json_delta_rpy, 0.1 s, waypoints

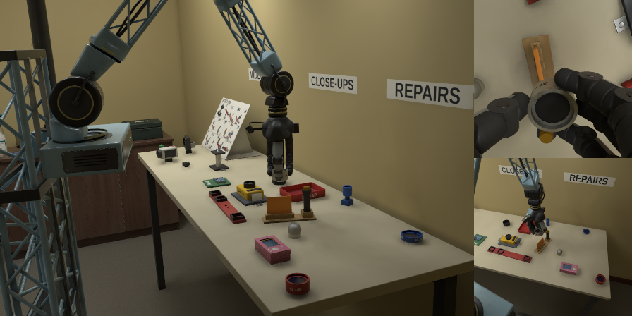R 639 87 160, 0 0 -100, 30 95 0, 44, tips 0 -35 176, 30 10 177, 0 32 178, -30 14 178. Base. Camera 308 -1365 564, 13 96 -23, 99 -15 -6

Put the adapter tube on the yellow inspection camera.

{"arm": {"position": {"x": -22.3, "y": 87.5, "z": -0.7}, "rotation": {"roll": 0.3, "pitch": 0.3, "yaw": 28.3}, "grip": 0.19, "thumb": {"thumb_x": 0.0, "thumb_y": 17.0, "thumb_z": -5.0}, "index": {"index_x": 0.0, "index_y": -3.3, "index_z": -1.2}, "middle": {"middle_x": 0.0, "middle_y": -11.0, "middle_z": -3.0}, "ring": {"ring_x": 0.0, "ring_y": -11.0, "ring_z": -4.0}}, "base": {"forward": 0.2, "left": 0.0, "turn_left": 0.0}}
